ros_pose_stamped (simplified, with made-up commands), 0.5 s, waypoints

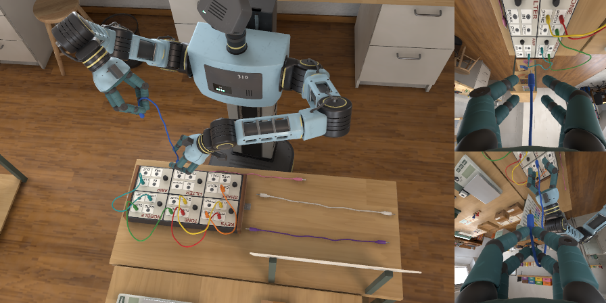R 469 -124 564, 25 60 -76, -92 38 0, 1, tips 19 -8 131, 19 10 131, -19 6 130, -19 -6 130. L 450 -82 280, 8 -66 -74, 99 12 0, 35, tips 19 26 131, 19 -25 131, -19 -26 131, -19 26 131. Base. Camera 962 290 1383, -45 -19 -87, -26 96 -8
right_pose: {position: {x: 0.4691, y: -0.1238, z: 0.5638}, orientation: {x: -0.521, y: 0.781, z: 0.190, w: 0.286}}
right_gripper: {position: 0.0013}
right_thumb: {thumb_x: 0.0187, thumb_y: -0.0078, thumb_z: 0.1310}
right_index: {index_x: 0.0186, index_y: 0.0097, index_z: 0.1314}
right_middle: {middle_x: -0.0186, middle_y: 0.0058, middle_z: 0.1300}
right_ring: {ring_x: -0.0186, ring_y: -0.0055, ring_z: 0.1299}
left_pose: {position: {x: 0.4498, y: -0.0822, z: 0.2802}, orientation: {x: 0.618, y: 0.700, z: -0.237, w: 0.269}}
left_gripper: {position: 0.0353}
left_thumb: {thumb_x: 0.0187, thumb_y: 0.0260, thumb_z: 0.1310}
left_index: {index_x: 0.0186, index_y: -0.0255, index_z: 0.1312}
left_middle: {middle_x: -0.0186, middle_y: -0.0260, middle_z: 0.1312}
left_ring: {ring_x: -0.0186, ring_y: 0.0263, ring_z: 0.1311}
base: {forward: 0.0000, left: 0.0000, turn_left: 0.000}

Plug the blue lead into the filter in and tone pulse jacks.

right_pose: {position: {x: 0.4692, y: -0.1238, z: 0.5638}, orientation: {x: -0.521, y: 0.781, z: 0.191, w: 0.286}}
right_gripper: {position: 0.0000}
right_thumb: {thumb_x: 0.0187, thumb_y: 0.0017, thumb_z: 0.1270}
right_index: {index_x: 0.0186, index_y: -0.0049, index_z: 0.1251}
right_middle: {middle_x: -0.0186, middle_y: -0.0050, middle_z: 0.1244}
right_ring: {ring_x: -0.0186, ring_y: 0.0051, ring_z: 0.1245}
left_pose: {position: {x: 0.4511, y: -0.0885, z: 0.2878}, orientation: {x: 0.602, y: 0.682, z: -0.275, w: 0.312}}
left_gripper: {position: 0.0251}
left_thumb: {thumb_x: 0.0187, thumb_y: 0.0201, thumb_z: 0.1310}
left_index: {index_x: 0.0186, index_y: -0.0192, index_z: 0.1307}
left_middle: {middle_x: -0.0186, middle_y: -0.0197, middle_z: 0.1307}
left_ring: {ring_x: -0.0186, ring_y: 0.0200, ring_z: 0.1306}
base: {forward: 0.0000, left: 0.0001, turn_left: 0.000}
